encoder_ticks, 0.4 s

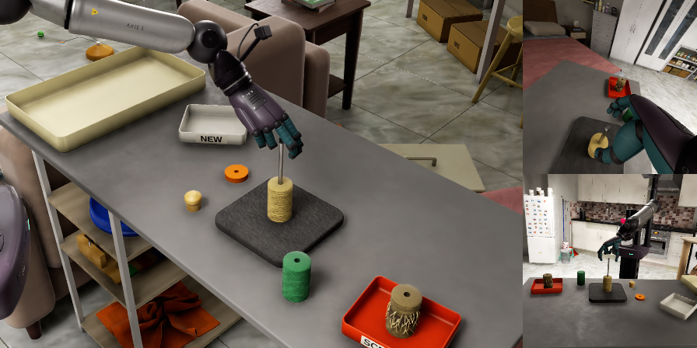R joints -61 47 -62 86 9 42 87, 644 121 216, 33 15 -93, 39 -92 -1, 67, tips 15 6 124, 24 88 125, 6 88 125, -10 41 64, -21 39 58. Torso joints 657. Base. Camera 371 -842 889, 19 78 -60, 97 -24 0
1359,2584,1346,3026,2145,2526,3039,67,15,6,124,24,88,125,6,88,125,-10,41,64,-21,39,58,657,0,0,2048

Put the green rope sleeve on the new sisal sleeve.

1391,2538,1294,3048,2125,2555,3030,67,15,5,124,24,88,126,6,88,125,-10,40,66,-21,39,60,657,0,0,2048
